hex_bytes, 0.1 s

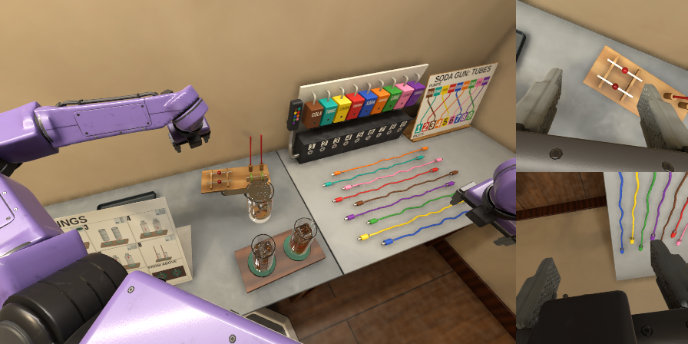R 504 422 205, 47 87 17, -35 0 94, 94. L -205 424 461, -25 87 43, 86 0 50, 76. Base. Head 20 51. Camera 1536, 0 78 63, 100 0 0

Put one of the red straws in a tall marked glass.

8008008008008008000008027F87FB8008008002FC81C8007E3800800
